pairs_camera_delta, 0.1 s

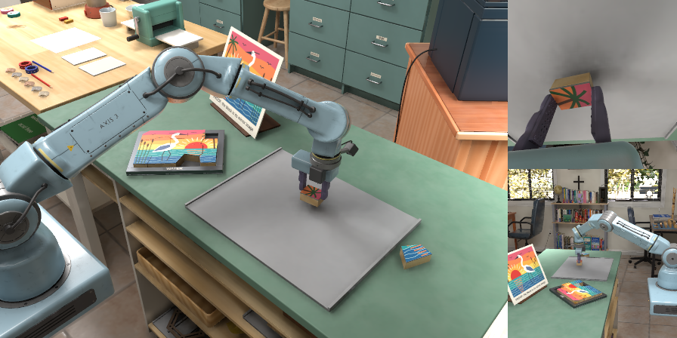R 161 57 1105, 1 81 59, 81 34 -48, 47. Base. Camera 754, -1 -81 -59

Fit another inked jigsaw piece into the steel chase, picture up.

position x=-3 y=-17 z=-7 rotation rx=+0.0 ry=-1.2 rz=-0.9 grip=-9 | base forward=+0 left=+0 turn_left=+0.0
